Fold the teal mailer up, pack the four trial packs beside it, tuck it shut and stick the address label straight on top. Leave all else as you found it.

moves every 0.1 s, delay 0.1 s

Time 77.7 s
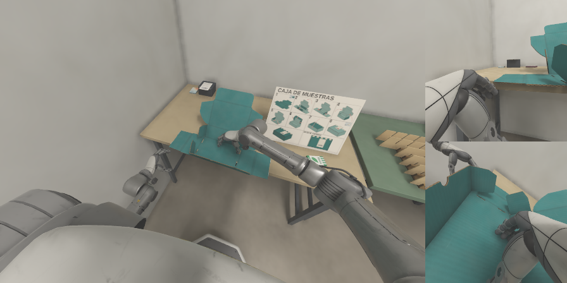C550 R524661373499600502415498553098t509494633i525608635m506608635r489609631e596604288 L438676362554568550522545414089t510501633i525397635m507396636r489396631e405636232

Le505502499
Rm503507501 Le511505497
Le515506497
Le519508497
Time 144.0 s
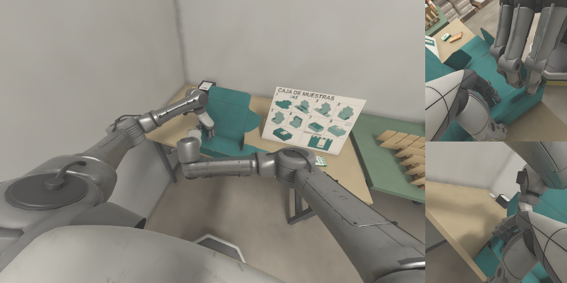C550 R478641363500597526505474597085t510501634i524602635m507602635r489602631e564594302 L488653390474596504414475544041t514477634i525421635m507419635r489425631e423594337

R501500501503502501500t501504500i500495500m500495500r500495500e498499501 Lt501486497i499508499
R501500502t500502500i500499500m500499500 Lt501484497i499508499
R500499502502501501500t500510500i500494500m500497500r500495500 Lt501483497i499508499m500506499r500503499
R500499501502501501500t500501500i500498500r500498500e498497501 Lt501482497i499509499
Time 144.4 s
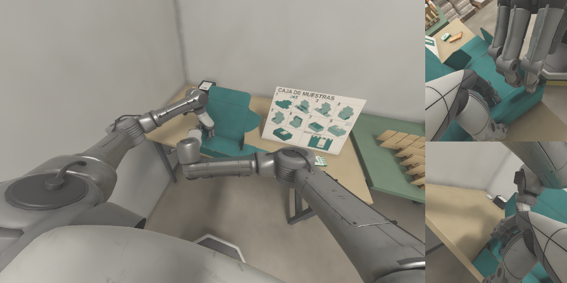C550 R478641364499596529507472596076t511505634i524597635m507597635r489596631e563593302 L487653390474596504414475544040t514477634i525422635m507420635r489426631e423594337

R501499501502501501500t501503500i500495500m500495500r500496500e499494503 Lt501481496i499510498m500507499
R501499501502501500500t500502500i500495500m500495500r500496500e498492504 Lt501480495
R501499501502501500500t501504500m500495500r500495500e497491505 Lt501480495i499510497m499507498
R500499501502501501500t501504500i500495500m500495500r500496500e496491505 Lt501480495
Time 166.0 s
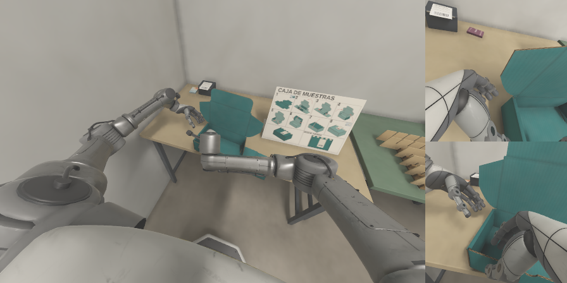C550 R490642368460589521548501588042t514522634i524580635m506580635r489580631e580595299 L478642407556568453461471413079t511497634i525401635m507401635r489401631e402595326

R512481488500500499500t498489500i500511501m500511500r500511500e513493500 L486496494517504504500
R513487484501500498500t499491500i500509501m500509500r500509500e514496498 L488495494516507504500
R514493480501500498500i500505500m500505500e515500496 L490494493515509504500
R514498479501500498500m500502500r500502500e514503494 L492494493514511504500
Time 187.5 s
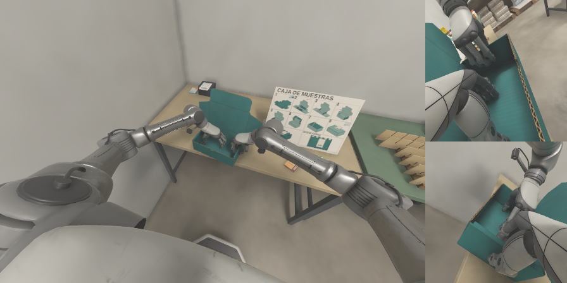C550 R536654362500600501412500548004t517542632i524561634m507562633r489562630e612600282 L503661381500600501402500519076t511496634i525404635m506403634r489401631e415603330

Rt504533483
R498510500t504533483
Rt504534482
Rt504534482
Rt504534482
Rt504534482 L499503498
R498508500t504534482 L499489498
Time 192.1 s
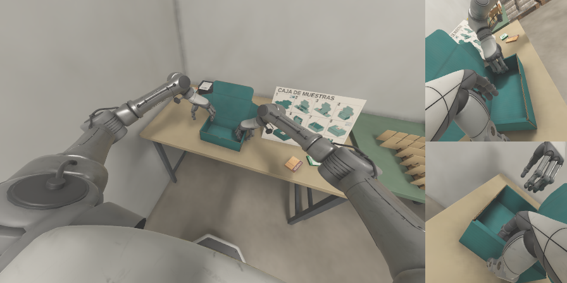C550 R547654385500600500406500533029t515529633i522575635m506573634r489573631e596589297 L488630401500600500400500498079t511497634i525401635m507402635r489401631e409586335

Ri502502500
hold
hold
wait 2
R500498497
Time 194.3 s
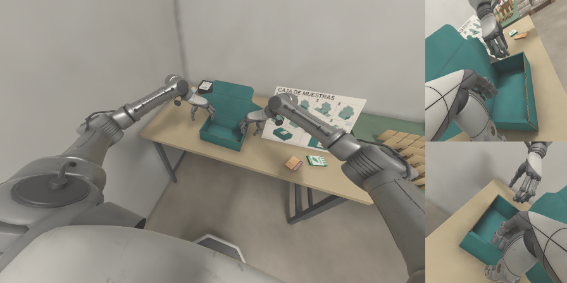C550 R551634380500600500407500537045t514521634i525581636m506582636r489581631e610581292 L487630401504600502402504480095t509505634i525393635m507393635r489393631e404589331

R491474475501502500500t498490500i500510500m500510500r500511500 L499500497503481496500
R491478477502505500500t498489500i500510500m500510500r500511500 L499501498503482496500t500501500r500498500
R492483482503508499500t498489500i500510500m500510500r500511500e514496490 L499502499502482496500t500501500
R493488486504510499500t498489500i500511500m500511500r500511500 L499502499502481496500
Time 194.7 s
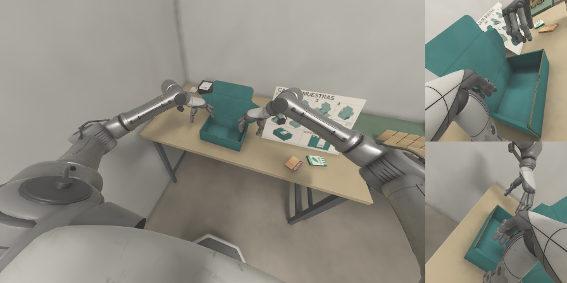C550 R547625372501600503410500543070t512508634i525594635m506594636r489595631e618580288 L487631402508599507412510454104t509509633i525389635m507389635r489388631e399594326

R493491489504511499500t498489500i500511500m500511500r500511500 L499502498503481496500
R494493491505511499500t498489500i500511500m500511500r500511500 L499501498503482496500
R494492492505511498500t499490499i500510500m500510500r500509500 L499500499503482496500
R495493492505511498500r500506500 L499501499503481496500
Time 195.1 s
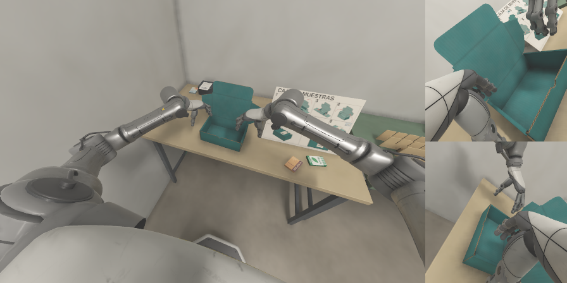C550 R545622368505599510418498557099t509493634i525609635m506608636r489609631e621582284 L486631402512598513428518432104t509509633i525389635m507389635r489388631e399603319

R495494493505511499500 L499502498502481496500
R495494493505511499500m500501499 L499502498502482496500
R495494493505511498500 L500502498503482497500
R495494493505510498500 L500501499503482497500
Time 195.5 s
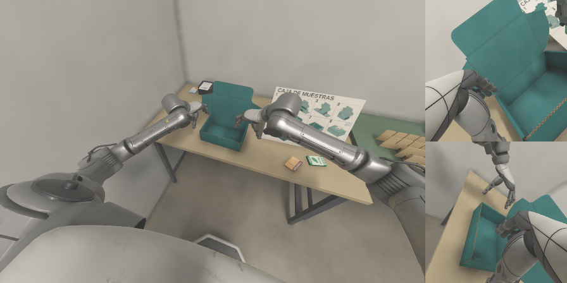C550 R542620366509598516429495570104t509491633i525611635m506611635r489612631e620587283 L486632402514597519451524416104t509509633i525389635m507389635r489388631e404613313

R496496495503506499500 L500501499501489498500
L501500499500496500500
hold
R501499499500500500500
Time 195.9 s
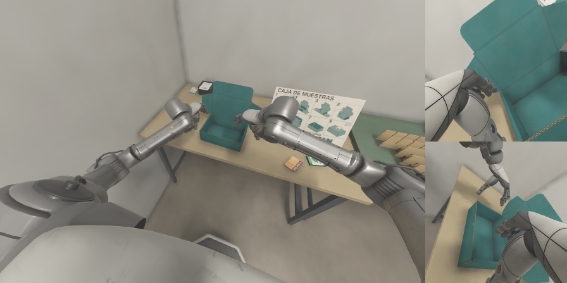C550 R541619365511598518433494574104t509491633i525611635m506611635r489612631e619588282 L486633402514597522460525412104t509509633i525389635m507389635r489388631e407617312

hold
Le513512496
Le527524490
Le535528487
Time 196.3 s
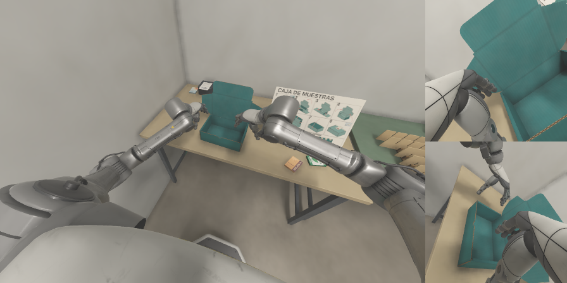C550 R542618365511598518433494574104t509491633i525611635m506611635r489612631e619588282 L486632402514597522460525412104t509509633i525389635m507389635r489388631e412622309

Le539526487
Le542523488
L500499499501500501500e544520489
Le541516490
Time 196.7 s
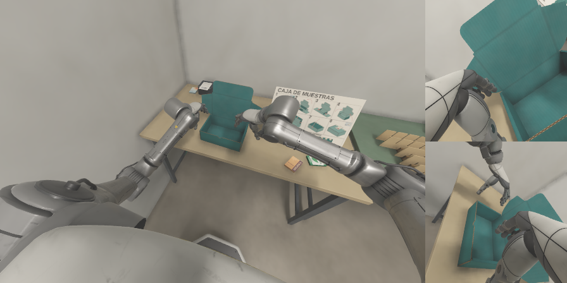C550 R542618365511598518433494574104t509491633i525611635m506611635r489612631e619588282 L485632403514597522460526412104t509509633i525389635m507389635r489388631e428632304

hold
hold
L500499499
hold
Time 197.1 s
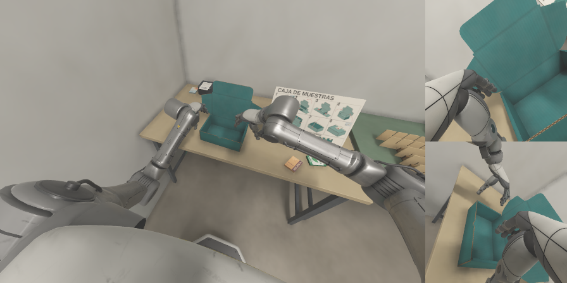C550 R541618365511598518433494574104t509491633i525611635m506611635r489612631e619588282 L485632402513597522460526412104t509509633i525389635m507389635r489388631e434634302

hold
Re502495501
Re507481504
R500499499e511467507
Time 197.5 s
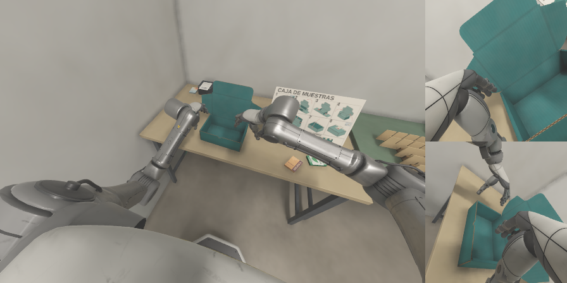C550 R541619365511598518433494574104t509491633i525611635m506611635r489612631e621585283 L485633403513597522460526412104t509509633i525389635m507389635r489388631e434634302

Re511461508
Re509462507
Re506471505
hold
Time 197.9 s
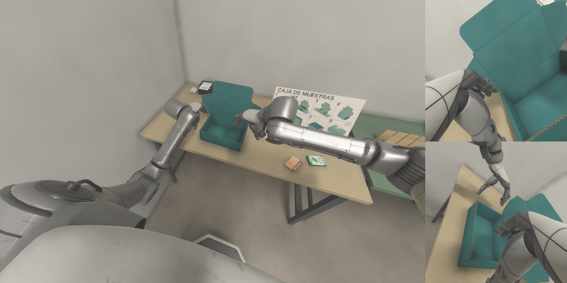C550 R542619365511598518433494574104t509491633i525611635m506612635r489612631e625570286 L485632402513597522460526412104t509509633i525389635m507389635r489388631e434634302

hold
hold
hold
R500495499e499496501 L500495498e505496500
R500489499e499489501 L500489498e505490500
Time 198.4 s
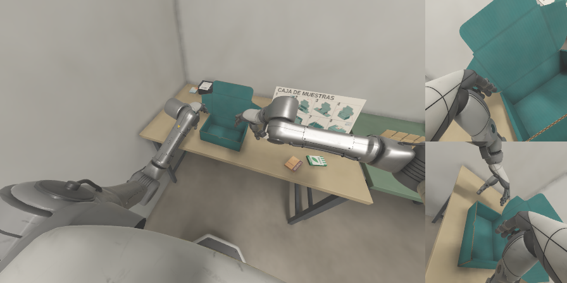C550 R541618365511598518433494574104t509491633i525611635m506612635r489612631e625569286 L485632402513597522460526412104t509509633i525389635m507389635r489388631e434634302

R500483499e499483501 L500483499e503483501
R500479498e499480501 L500478499e501479503
R500474498e500477501 L500473499e501477505
R500474499e500477501 L500474499e501477504
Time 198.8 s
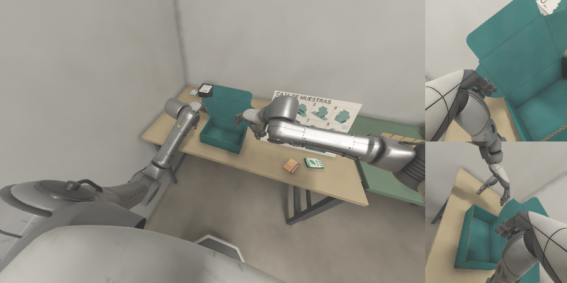C550 R541617365511598518433494574104t509491633i525611635m506612635r489612631e625568286 L485631402513597522460526412104t509509633i525389635m507389635r489388631e435634302

R500476499e499478501 L500476499e501477503
R500478499e499479501 L500478499e501478502
R500478499e499480501 L500478499e501478502
R501478499e499480500 L500478499e501478502
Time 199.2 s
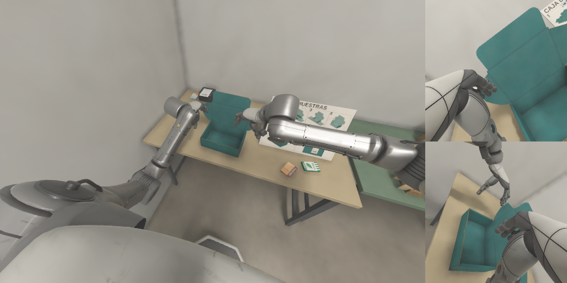C550 R541617365511598518433494574104t509491633i525611635m506612635r489612631e625568286 L485631402513597522460526412104t509509633i525389635m507389635r489388631e435633303

R501478498e499479500 L500477499e501478502
R500479498e499480501 L500479498e501479501
R500479499e499480501 L501479498e501479501
R500479499e499480501 L501479499e502479502
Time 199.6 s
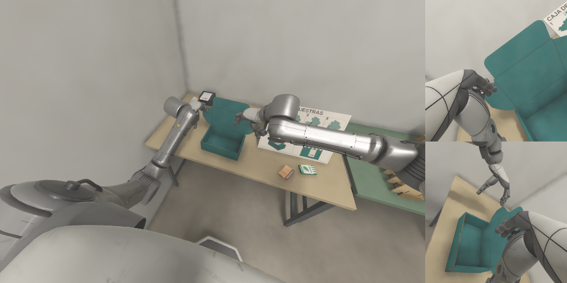C550 R541617365511598518433494574104t509491633i525611635m506612635r489612631e625568286 L485631402513597522460526412104t509509633i525389635m507389635r489388631e434634302

R500479499e499480501 L500479499e502479502
R500479499e499480501 L500478499e501479502
R500479499e499480501 L500479499e501479502
R500479498e499480501 L500479499e501479502
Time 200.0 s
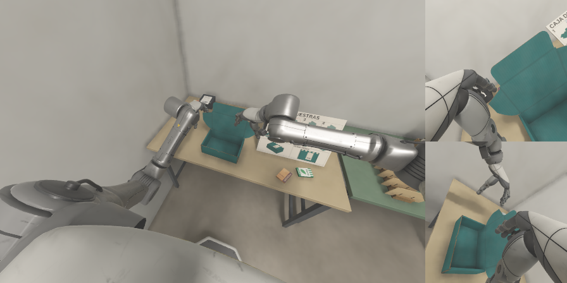C550 R541617365511598518433494574104t509491633i525611635m506612635r489612631e625568286 L485631402513597522460526412104t509509633i525389635m507389635r489388631e435633303

R500480498e499481500 L500479498e501479501
R500482498e499482500 L500481498e501479500
R500487499e498486500 L500487499e501482499
R500494499e499493500 L500494499
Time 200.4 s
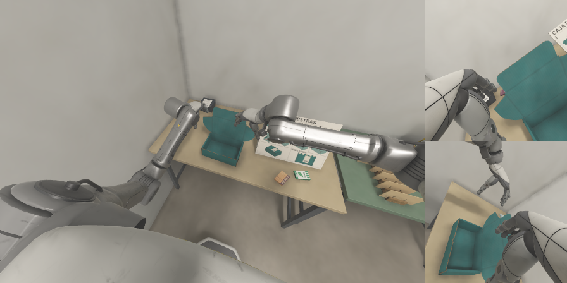C550 R541618365511598518433494574104t509491633i525611635m506612635r489612631e625569286 L485632402513597522460526412104t509509633i525389635m507389635r489388631e434634302

hold
hold
hold
hold
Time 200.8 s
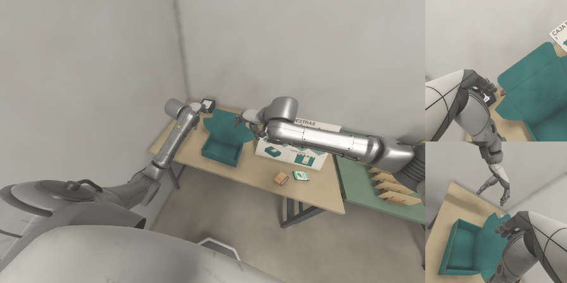C550 R541619365511598518433494574104t509491633i525611635m506612635r489612631e625569285 L485633402513597522460526412104t509509633i525389635m507389635r489388631e434634301

hold
B502500500
B506501501
B510503502
B515504503
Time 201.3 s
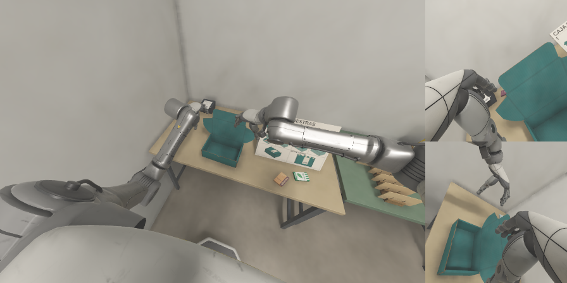C550 R541618366511598518433494574104t509491633i525611635m506612635r489612631e625569287 L485632403513597522460526412104t509509633i525389635m507389635r489388631e434634303

B520504503
B525505504
B529507505
B533508506
